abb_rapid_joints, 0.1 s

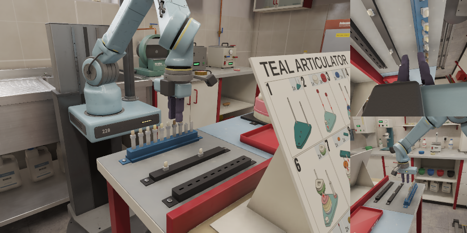R joints -25 37 -38 101 11 61 50, 571 -7 102, -1 -1 -100, -100 1 1, 17. Torso joints 531. Base. Camera 997 -347 283, -75 58 -32, 61 79 1
MoveAbsJ [-25.2,37.2,-37.7,100.6,10.9,60.9,49.8], vmax, fine, tool0;
g_MoveTo 17.5;
Set_torso [530.9];
Set_base [0.0,0.0,0.0];

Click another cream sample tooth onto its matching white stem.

MoveAbsJ [-18.7,41.0,-36.5,92.9,9.8,65.2,45.7], vmax, fine, tool0;
